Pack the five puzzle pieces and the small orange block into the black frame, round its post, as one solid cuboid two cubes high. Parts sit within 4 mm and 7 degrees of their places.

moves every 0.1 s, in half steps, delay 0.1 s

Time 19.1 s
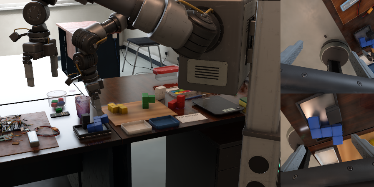C519 R454630583516598507476498597109e491535606 L419580523500600500541500591110e447494470

R500508500502510500500e497504492
hold
hold
hold
hold
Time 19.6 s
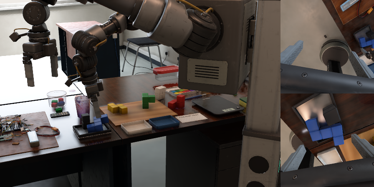C519 R454631583517598507480497598109e491536605 L419580523500600500541500591110e447494470

hold
R502500500
hold
R502500502
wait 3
R500514500
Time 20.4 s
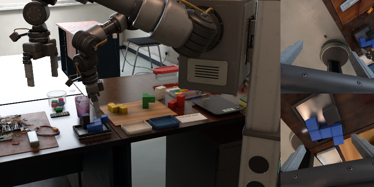C519 R455631583517598507480497598109e491536605 L419580523500600500541500591110e447494470

R498530502
R498540502
R498542500502502502500
R502542498
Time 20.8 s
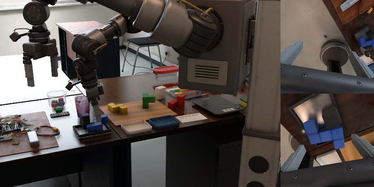C519 R454637583517598507480497598109e491541603 L419580523500600500541500591110e447494470

R502536498500500500500
R500526500
R500516502
R500508502
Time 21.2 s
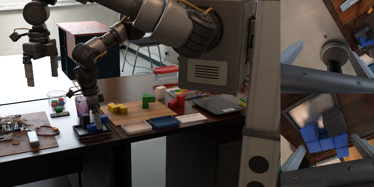C519 R454644583517598507480496598109e492546602 L419580523500600500541500591110e447494470

hold
hold
R500500498500500500460
R500500500500500500460
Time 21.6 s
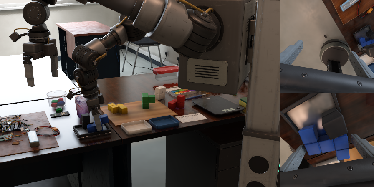C519 R454644583517598507480496598109e492546601 L419580523500600500541500591110e447494470

R500500500500500500460
R500498500500500500460
R500498500500500500460
R500500500500500500490
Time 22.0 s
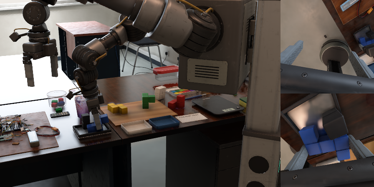C519 R454645583517598507481496598090e492546601 L419580523500600500541500591110e447494470

R500500500500500500490
R500500500500500500490
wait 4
R502488500
R502474500
R500456500
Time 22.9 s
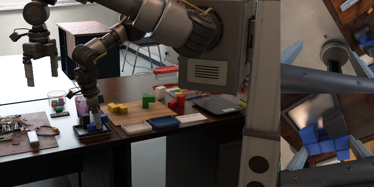C519 R454642583517598507480496598090e492544602 L419580523500600500541500591110e447494470

R500444500500498502500
R498430500497492507500e502436536
R496428499491486509500
R491448497490482512500
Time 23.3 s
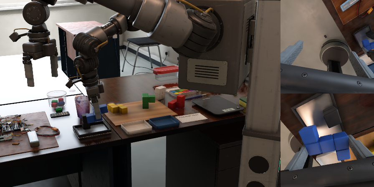C519 R454629583512599506475497597090e492533609 L419580523500600500541500591110e447494470

R487480494492480513500
R489506496492480515500
R493516495492482513500
R498514498495490509500
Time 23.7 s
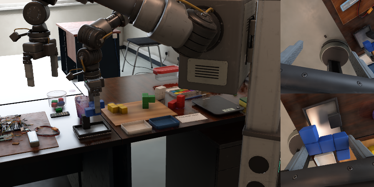C519 R452628582502600501462500593090e493531616 L419580523500600500541500591110e447494470

R500504500499496504500
hold
hold
R500500500
